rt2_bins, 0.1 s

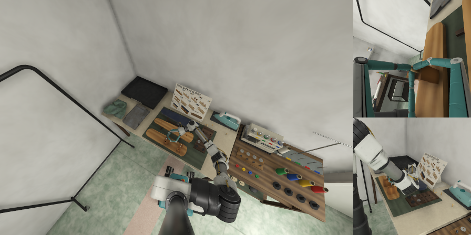R 396 208 909, -50 82 -29, 14 -25 -96, 7, tips 0 -9 166, 9 4 167, -10 4 167. Base. Camera 42 10 1992, 48 12 -87, 23 -97 0

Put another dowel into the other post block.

0 128 127 124 110 117 129 249 128 128 128 128 128 128 128 128 128 128 128 128
